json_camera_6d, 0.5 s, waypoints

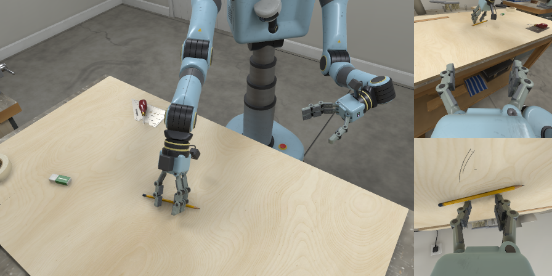R -100 176 849, -15 98 14, 87 20 -45, 50. L 317 -30 967, -87 49 -6, -39 -62 67, 104. Camera 738, -5 -72 -69
{"right": {"position": [-0.100, 0.176, 0.849], "rotation": [0.466, -0.052, 0.883, 0.872, 0.199, -0.448], "gripper": 0.050}, "left": {"position": [0.317, -0.030, 0.967], "rotation": [-0.294, -0.610, -0.736, -0.394, -0.624, 0.675], "gripper": 0.104}}

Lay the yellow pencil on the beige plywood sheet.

{"right": {"position": [-0.063, 0.103, 0.940], "rotation": [0.497, -0.571, 0.653, 0.867, 0.306, -0.393], "gripper": 0.050}, "left": {"position": [0.317, -0.029, 0.967], "rotation": [-0.293, -0.610, -0.736, -0.393, -0.625, 0.674], "gripper": 0.104}}
